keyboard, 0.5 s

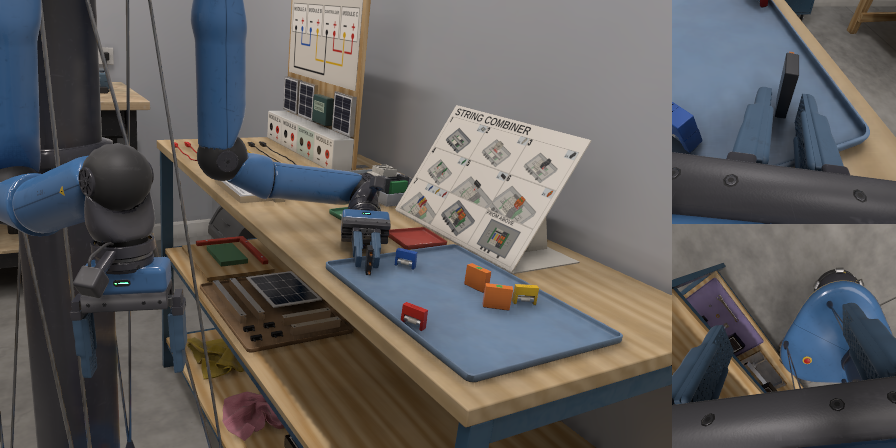R -210 418 674, 9 99 -8, -99 8 -11, 94. L 94 447 1136, 3 34 -94, -100 0 -3, 23. Base. Camera 472, 2 32 95, 100 -8 0

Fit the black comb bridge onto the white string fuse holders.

L> x23
